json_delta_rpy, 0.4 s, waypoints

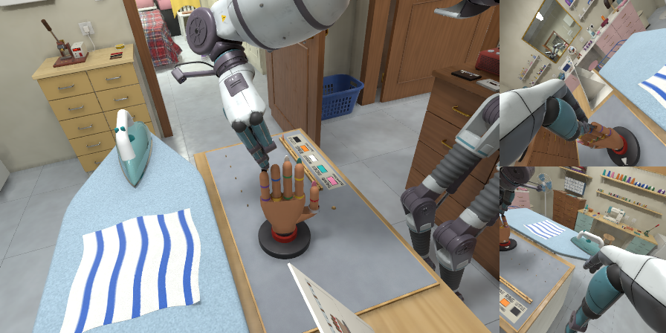R 662 -364 267, -6 25 -97, 97 24 0, 119, tips 21 -14 152, 30 130 154, 6 130 154. L 771 195 236, -28 15 -95, -1 -99 -16, 0, tips 21 -48 153, 26 -64 155, 9 -56 78. Camera 873 660 573, -13 -79 -60, -97 22 -10

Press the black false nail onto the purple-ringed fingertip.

{"right": {"position": {"x": -0.1, "y": 0.0, "z": 0.1}, "thumb": {"thumb_x": -0.1, "thumb_y": 0.1, "thumb_z": 0.0}, "index": {"index_x": 0.1, "index_y": -0.1, "index_z": 0.0}, "middle": {"middle_x": -0.1, "middle_y": -0.1, "middle_z": 0.0}}, "left": {"position": {"x": 0.3, "y": 0.5, "z": -11.4}, "thumb": {"thumb_x": 2.8, "thumb_y": -12.0, "thumb_z": -4.0}, "index": {"index_x": 1.5, "index_y": 11.1, "index_z": -3.6}, "middle": {"middle_x": 0.0, "middle_y": -0.2, "middle_z": -0.3}}}
